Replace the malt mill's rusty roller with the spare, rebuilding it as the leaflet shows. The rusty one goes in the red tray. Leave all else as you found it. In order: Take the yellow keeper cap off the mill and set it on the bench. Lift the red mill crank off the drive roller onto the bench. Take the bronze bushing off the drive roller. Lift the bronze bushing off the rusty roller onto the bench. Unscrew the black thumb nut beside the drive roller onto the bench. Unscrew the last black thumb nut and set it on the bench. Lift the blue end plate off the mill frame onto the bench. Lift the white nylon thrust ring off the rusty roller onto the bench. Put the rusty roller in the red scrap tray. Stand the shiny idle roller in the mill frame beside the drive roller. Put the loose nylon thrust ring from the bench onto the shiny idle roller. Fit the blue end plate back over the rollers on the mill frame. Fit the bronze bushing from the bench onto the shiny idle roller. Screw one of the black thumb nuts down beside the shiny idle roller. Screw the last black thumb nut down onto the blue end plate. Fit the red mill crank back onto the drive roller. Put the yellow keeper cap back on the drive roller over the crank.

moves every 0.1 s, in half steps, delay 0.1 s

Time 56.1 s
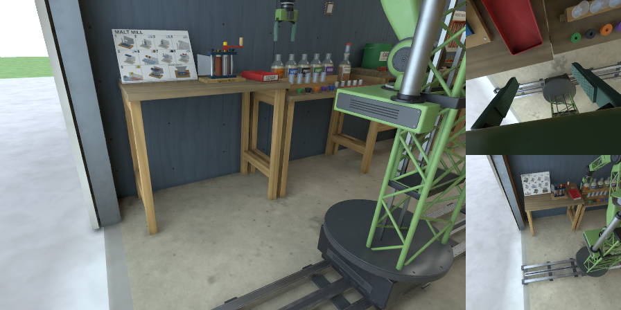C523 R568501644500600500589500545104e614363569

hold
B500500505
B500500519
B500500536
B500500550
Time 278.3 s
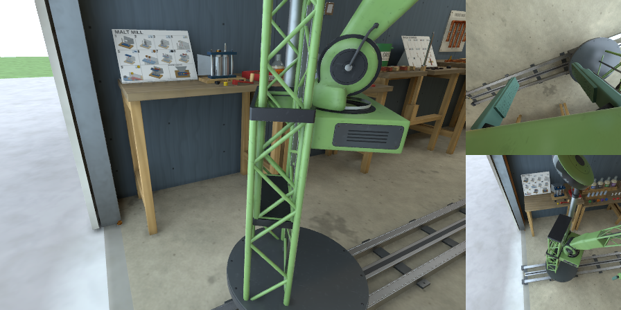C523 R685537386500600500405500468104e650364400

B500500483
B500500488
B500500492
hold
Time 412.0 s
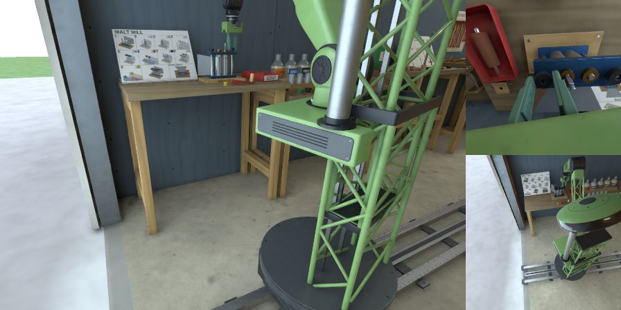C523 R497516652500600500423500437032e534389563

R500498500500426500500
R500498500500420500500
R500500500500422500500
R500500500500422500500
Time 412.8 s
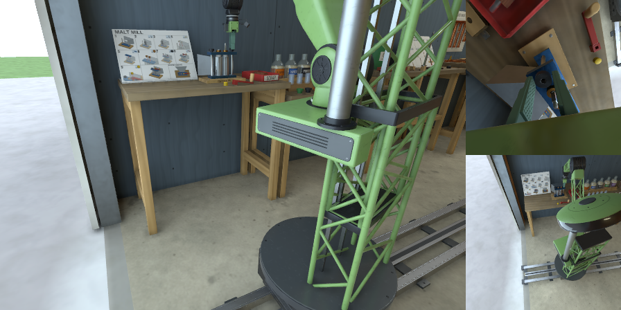C523 R497516652500600500527500404032e534389563

R500500500500420500500
R500500500500422500500
R500500500500422500500
R500500500500422500500
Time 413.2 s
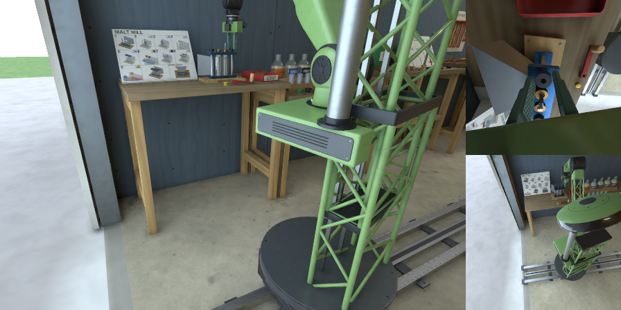C523 R497516652500600500577500436032e534389563

R500500500500422500500
R500500500500422500500
R500500500500420500500
R500500500500420500500
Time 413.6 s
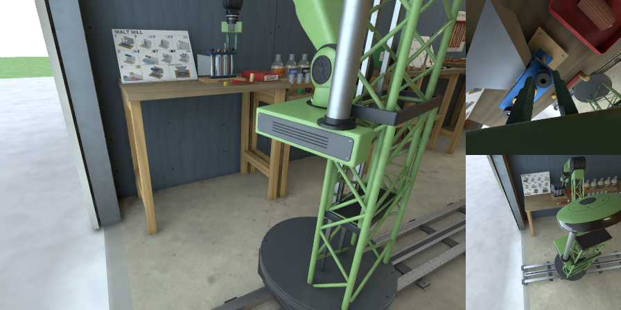C523 R497516652500600500600500492032e534389563

R500500500500422500500
R500500500500422500500
R500500500500422500500
R500502500500422500500
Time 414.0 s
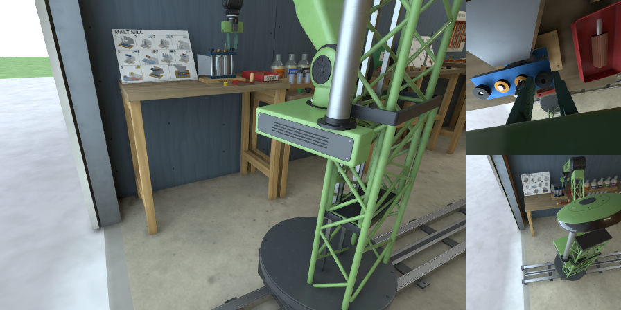C523 R497516652500600500586500550032e534389563

R500500500500422500500
R500500500500420500500
R500500500500420500500
R500500500500422500500
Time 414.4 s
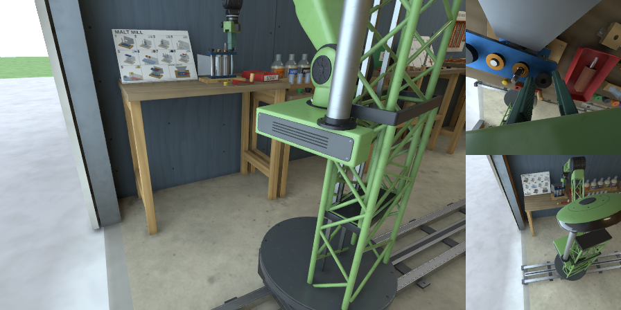C523 R497516652500600499542500591032e534389563

R500500500500422500500
R500500500500422500500
R500500500500422500500
R500500500500422500500
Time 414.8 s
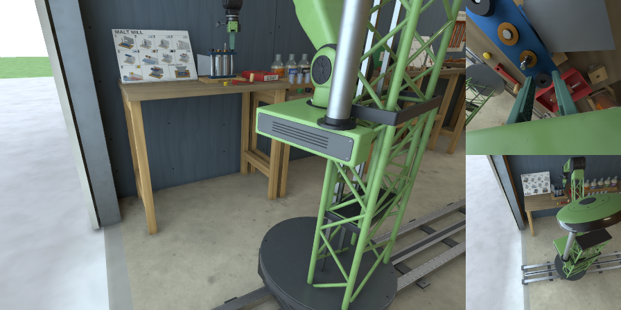C523 R497516652500600499483501599032e534389563

R500500500501422501500
R500500500501420501500
R500500500501420499500
R500500500501422499500
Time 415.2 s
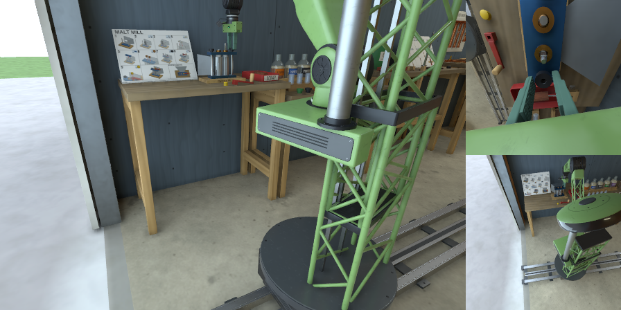C523 R497516652500600500429500571032e534389563

R500500500500422500500
R500500500500422500500
R500502500500422500500
R500500500500424500500
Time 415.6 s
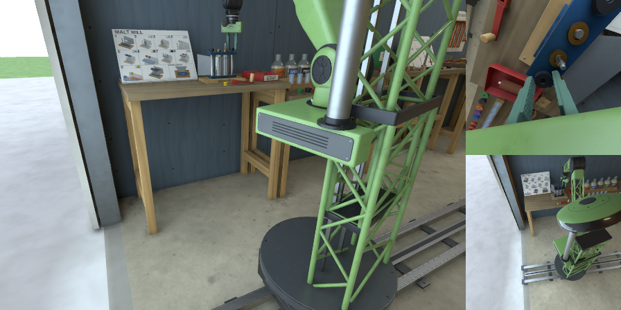C523 R497516652500600500402500518032e534389563

R500498500500448500500
R500500500500480500500
hold
hold
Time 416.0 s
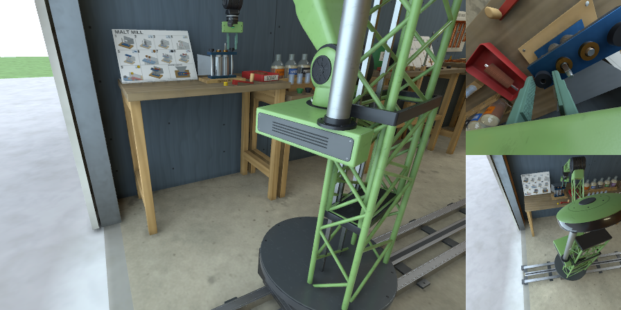C523 R497516652500600500401500487032e534389563

R500500500500500500468
hold
hold
hold
R500500500500502500500
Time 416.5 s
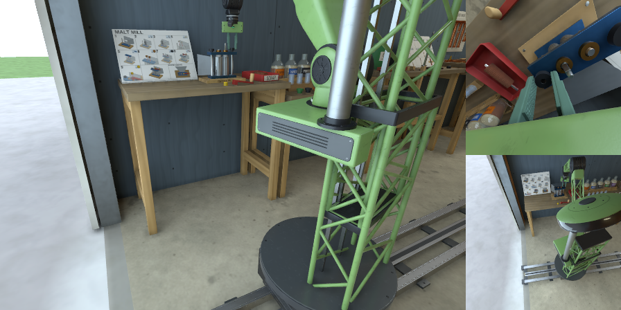C523 R497516652500600500401500487027e534389563

R500500500500528500500
R500500500500560500500
R500500500500576500500
R500500500500578500500
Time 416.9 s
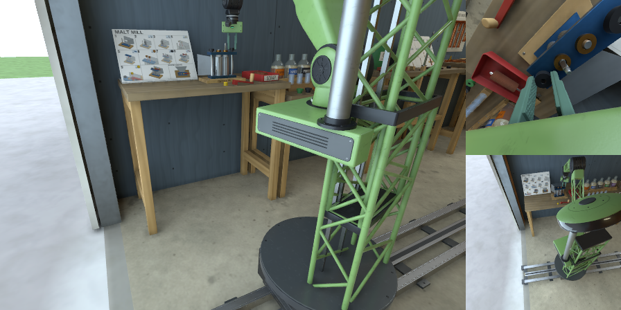C523 R497516652500600500400500510027e534389563

R500500500500578500500
R500500500500580500500
R500500500500580500500
R500500500500578500500
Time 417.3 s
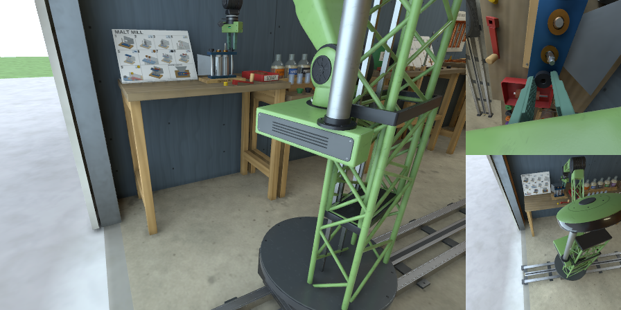C523 R497516652501600500424500565027e534389563

R500500500500578500500
R500500500499580501500
R500500500499580501500
R500500500500578500500
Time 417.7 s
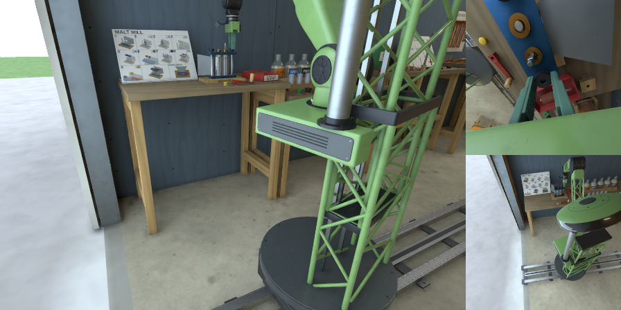C523 R497516652500600500475500597027e534389563

R500500500500578500500
R500500500500578500500
R500500500500580500500
R500500500500580500500
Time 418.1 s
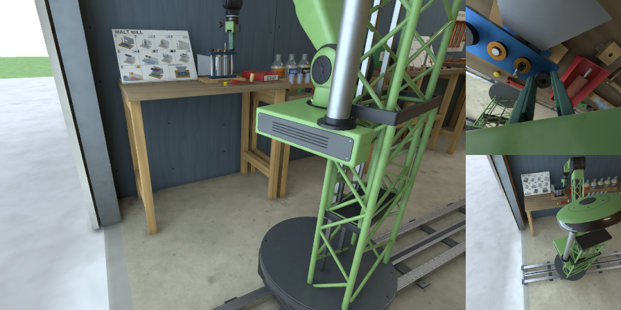C523 R497516652500600500534500594027e534389563

R500500500500578500500
R500500500500578500500
R500500500500580500500
R500500500500580500500
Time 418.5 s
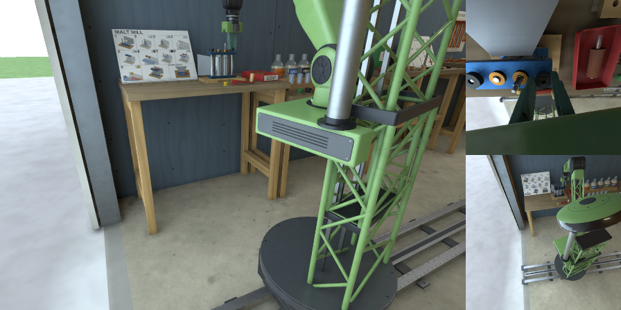C523 R497516652500600500582500557027e534389563

R500500500500578500500
R500500500500578500500
R500500500500578500500
R500500500500578500500
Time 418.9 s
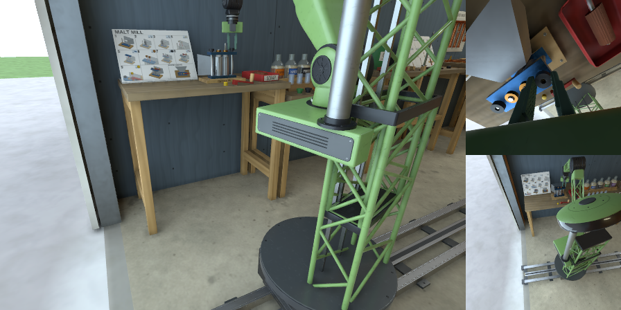C523 R497516652500600500600500500027e534389563

R500500500500580500500
R500500500500580500500
R500500500501578501500
R500500500500578500500
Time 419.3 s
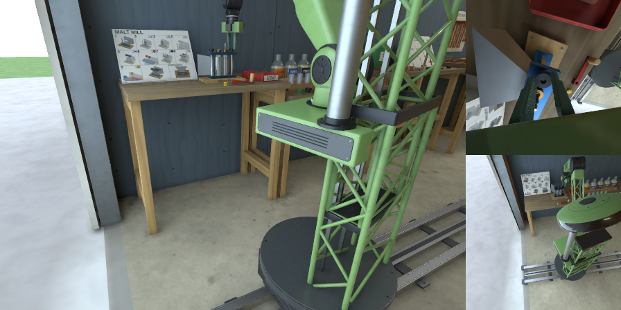C523 R497516652500600500582500443027e534389563

R500500500500580500500
R500500500501580501500
R500500500500578500500
R500500500500578500500
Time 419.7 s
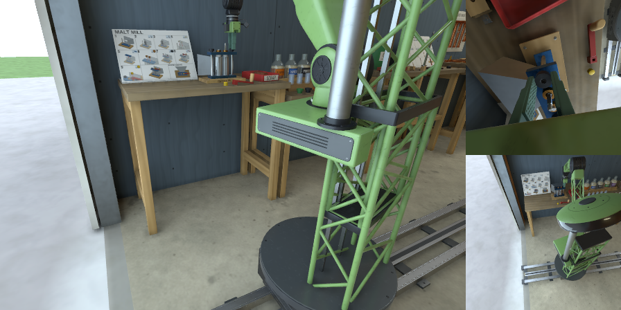C523 R497516652500600500534500406027e534389563

R500500500500580500500
R500500500500580500500
R500500500500578500500
R500500500500578500500
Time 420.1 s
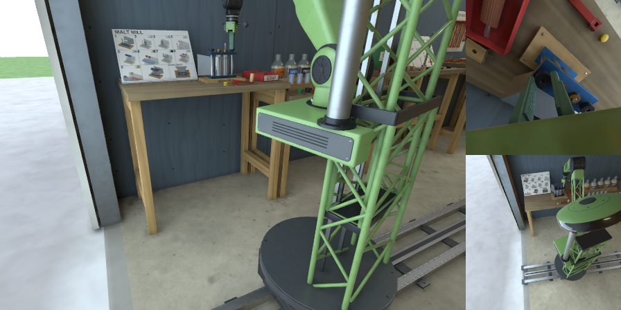C523 R497516652500600500474500403027e534389563

R500500500500578500500
R500500500500574500500
R500500500500546500500
hold
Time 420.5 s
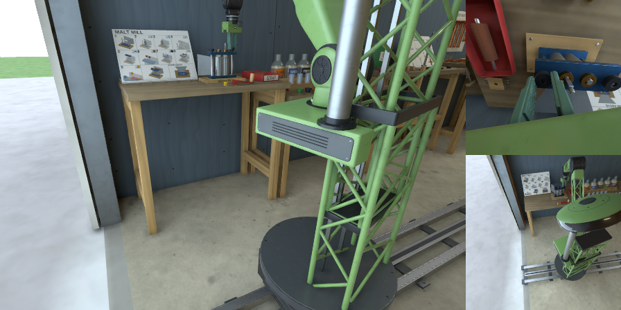C523 R497516652500600500425500434027e534389563

hold
R500500500500500500510
R500500500500500500505
hold
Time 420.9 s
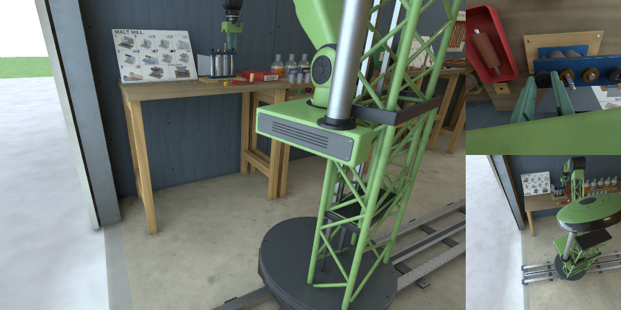C523 R497516652500600500421500439027e534389563

hold
R500500500500494500500
R500500500500466500500
R500498500500436500500
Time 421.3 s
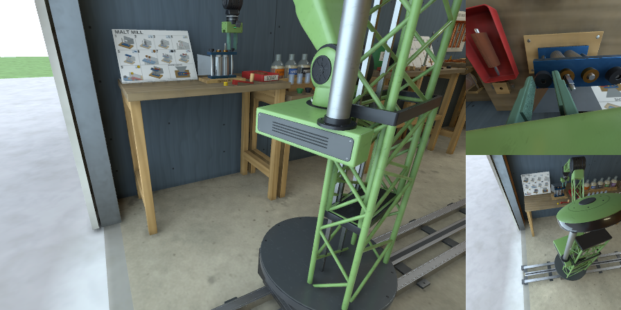C523 R497516652500600500422500438032e534389563

R500498500500424500500
R500498500500422500500
R500500500500422500500
R500500500500420500500
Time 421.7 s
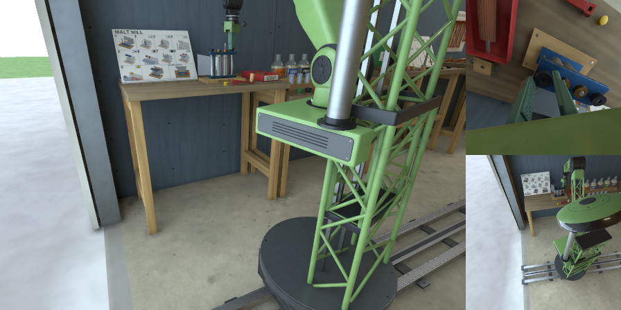C523 R497516652500600500465500406032e534389563

R500500500500420500500
R500500500500422500500
R500500500500422500500
R500500500500422500500
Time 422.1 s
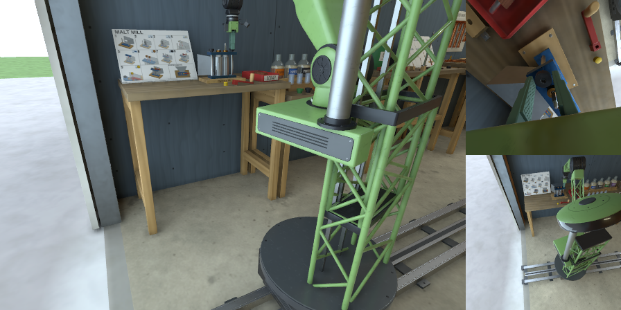C523 R497516652500600500525500403032e534389563

R500500500500422500500
R500500500500420500500
R500500500500420500500
R500500500500422500500
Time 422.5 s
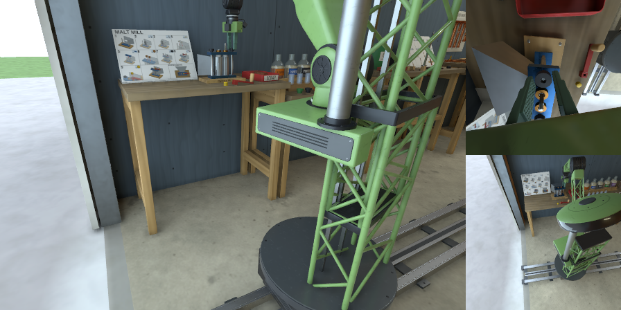C523 R497516652500600500576500435032e534389563

R500500500500422500500
R500500500500422500500
R500500500500422500500
R500500500500420500500
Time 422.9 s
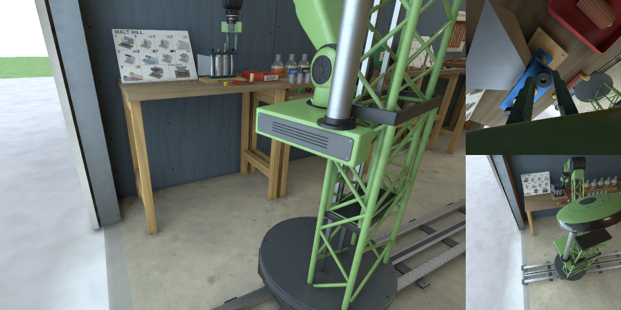C523 R497516652500600500599500490032e534389563

R500500500500420500500
R500500500500422500500
R500500500500422500500
R500500500500422500500
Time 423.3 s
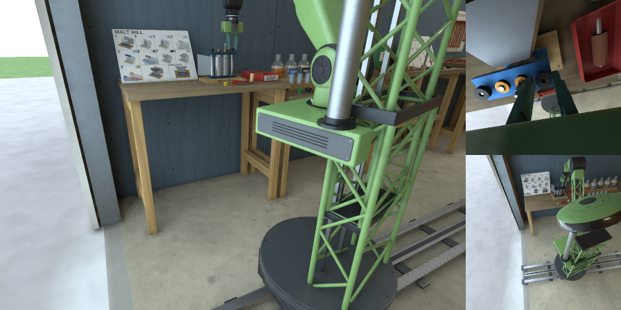C523 R497516652500600500587500549032e534389563

R500500500500420500500
R500502500500420500500
R500500500500422500500
R500500500500422500500
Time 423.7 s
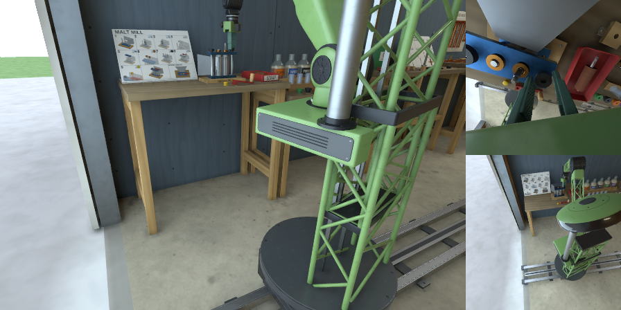C523 R497516652500600499543500590032e534389563

R500500500500422500500
R500500500501422499500
R500500500501420499500
R500500500500420500500
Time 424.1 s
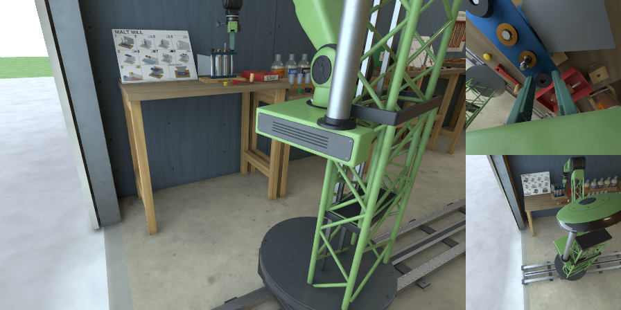C523 R497516652501600500484500599032e534389563

R500502500500422500500
R500500500500422500500
R500498500500422500500
R500500500500422500500
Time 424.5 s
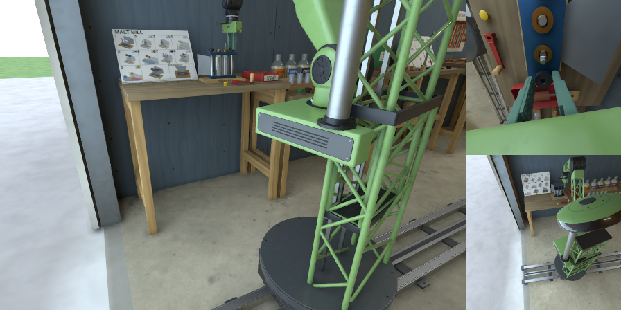C523 R497516652501600500430500572032e534389563

R500500500500420500500
R500500500500420500500
R500500500500422500500
R500500500500432500500
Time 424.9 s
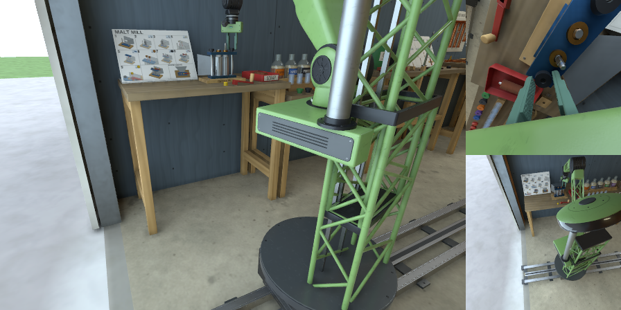C523 R497516652500600500402500519032e534389563

R500500500500462500500
R500500500500488500500
hold
hold
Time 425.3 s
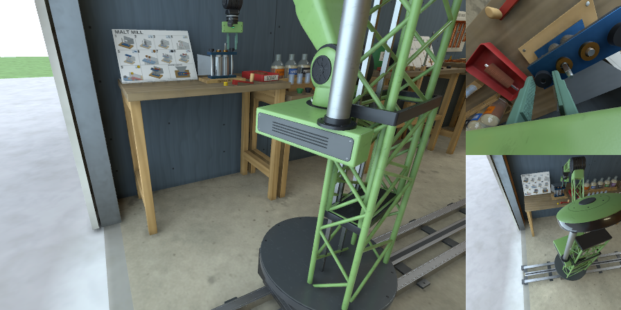C523 R497516652500600500401500486032e534389563

R500500500500502500468
hold
R500500500500500500500
hold
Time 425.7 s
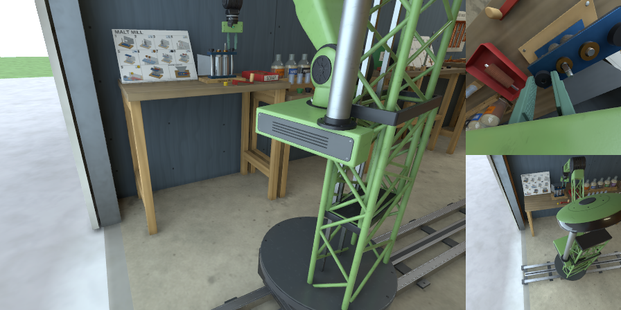C523 R497516652500600500401500487028e534389563

R500500500500510500500
R500500500500540500500
R500500500500568500500
R500500500500578500500
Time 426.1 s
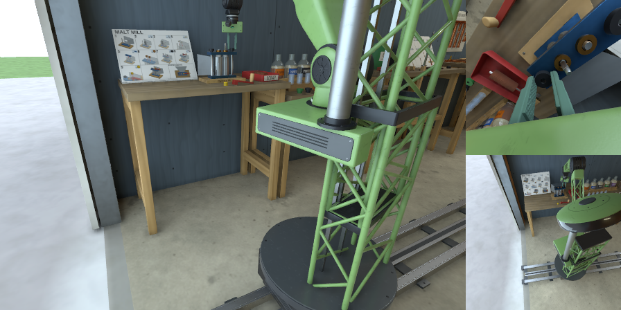C523 R497516652500600500400500508027e534389563

R500500500500578500500
R500500500500578500500
R500500500500580500500
R500500500500580500500
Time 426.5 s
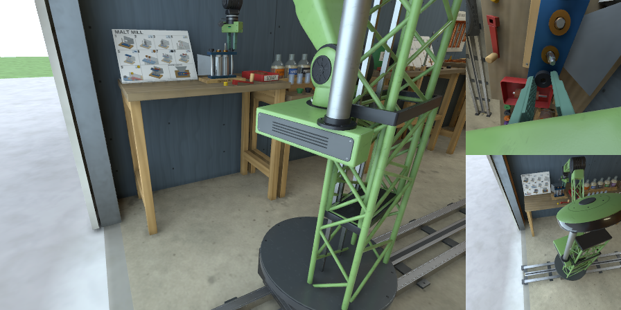C523 R497516652500600500423500563027e534389563

R500500500500578500500
R500500500500578500500
R500500500500578500500
R500500500500580500500
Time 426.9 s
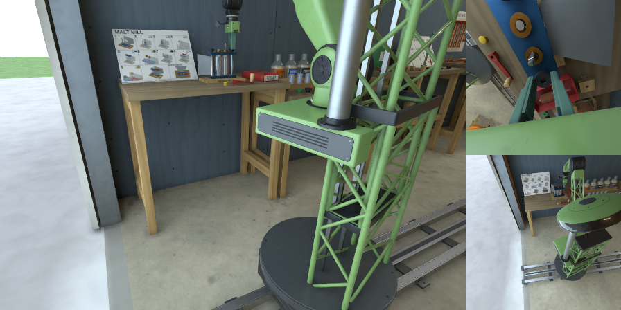C523 R497516652501600500473500596027e534389563

R500500500500580500500
R500500500500578500500
R500500500500578500500
R500500500500580500500
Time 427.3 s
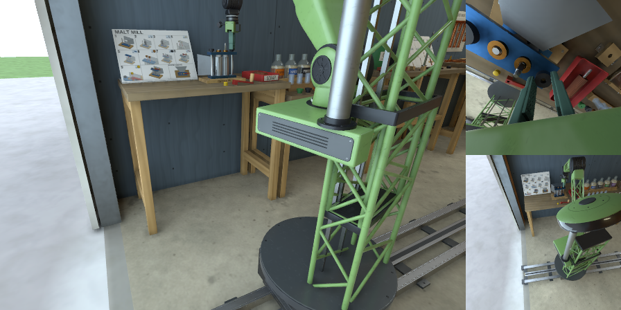C523 R497516652501600500533500594027e534389563

R500500500501580501500
R500500500501578501500
R500500500500578500500
R500500500500580500500
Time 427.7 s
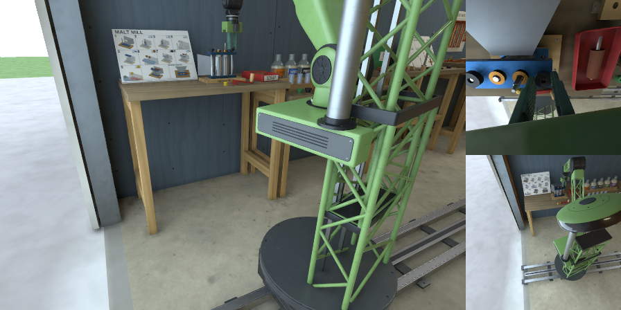C523 R497516652500600500581500559027e534389563

R500500500500580500500
R500500500499578501500
R500500500500578500500
R500500500500578500500
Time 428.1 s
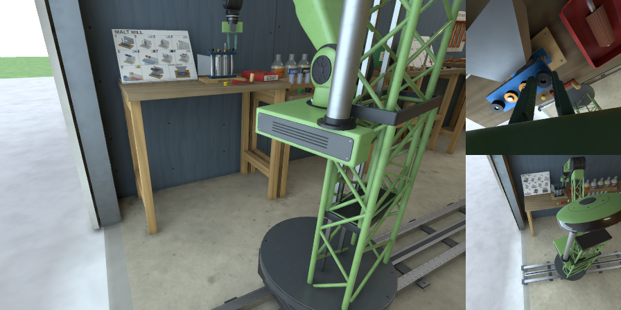C523 R497516652500600500600500502027e534389563

R500500500500580500500
R500500500500580500500
R500500500500578500500
R500500500500578500500
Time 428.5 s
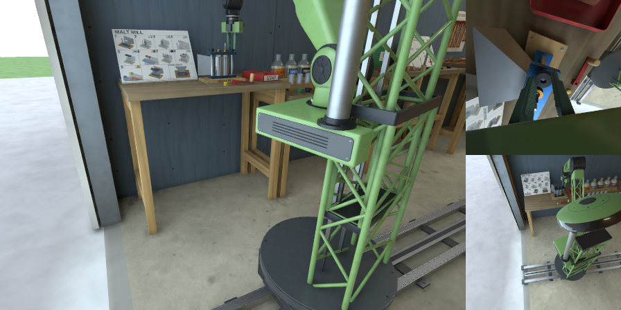C523 R497516652500600500583500444027e534389563

R500500500500580500500
R500500500500580500500
R500500500501578501500
R500500500501578501500
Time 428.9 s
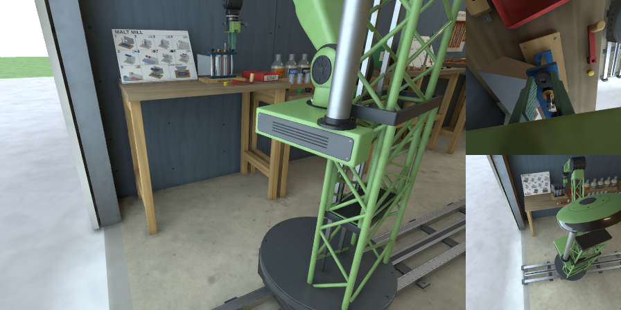C523 R497516652500600500536500407027e534389563

R500500500500580500500
R500500500500580500500
R500500500500578500500
R500500500500578500500
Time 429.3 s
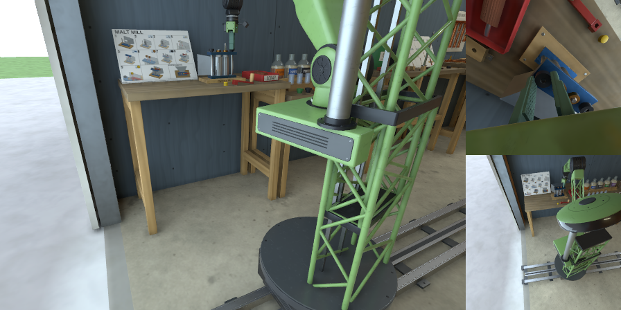C523 R497516652500600500476500403027e534389563

R500500500500578500500
R500500500500580500500
R500500500500564500500
R500500500500532500500
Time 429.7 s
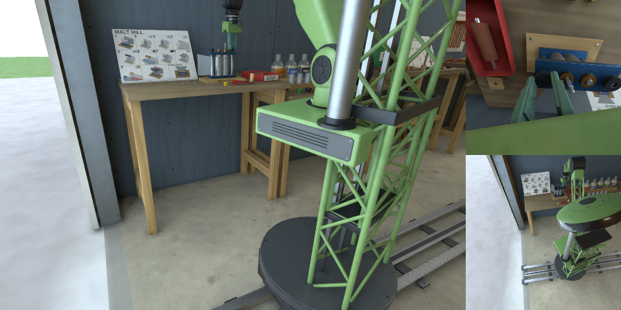C523 R497516652500600500426500433027e534389563

hold
hold
R500500500500500500510
R500500500500500500505
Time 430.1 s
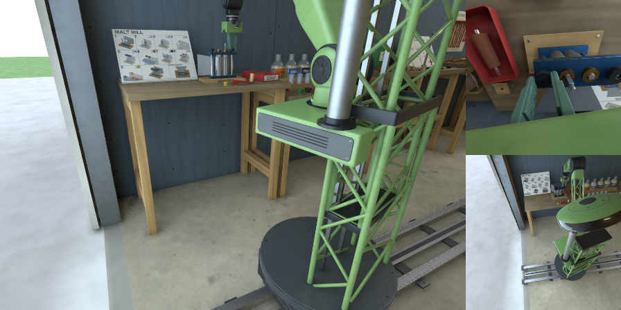C523 R497516652500600500420500439027e534389563

hold
hold
R500500500500496500500
R500500500500468500500
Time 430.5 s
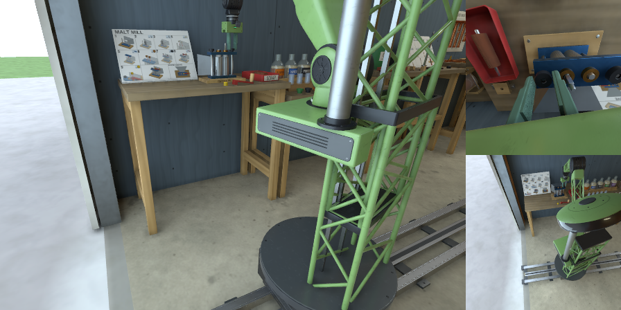C523 R497516652500600500421500439032e534389563

R500498500500438500500
R500498500500424500500
R500500500500422500500
R500500500500422500500
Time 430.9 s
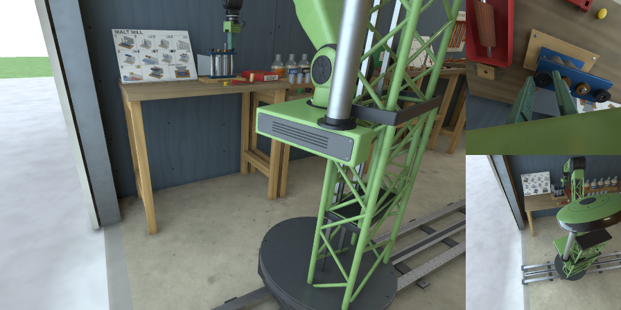C523 R497516652500600500457500410032e534389563

R500500500500420500500
R500500500500420500500
R500500500500422500500
R500500500500422500500
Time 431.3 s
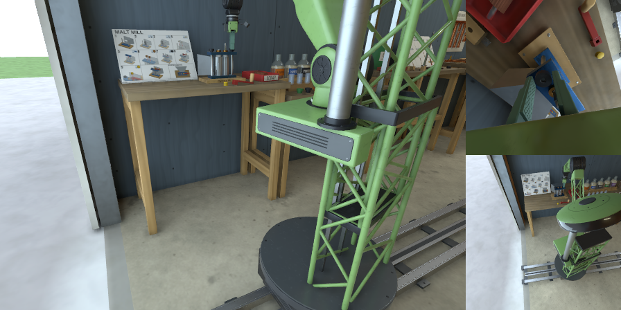C523 R497516652500600500516500401032e534389563

R500500500500422500500
R500500500500420500500
R500500500500420500500
R500500500500422500500
